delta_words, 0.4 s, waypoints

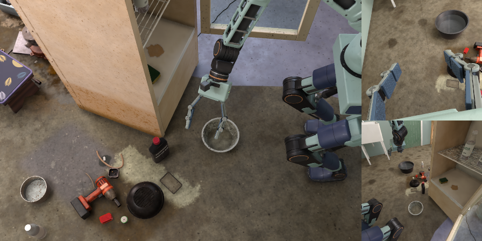R 2 1246 545, -29 67 -68, -92 -1 38, 94. Camera 1959, -6 91 42, 100 6 0

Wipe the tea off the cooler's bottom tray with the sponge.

R left 43 up 16 away 58 tipaway 7 cw 23 tipright 8
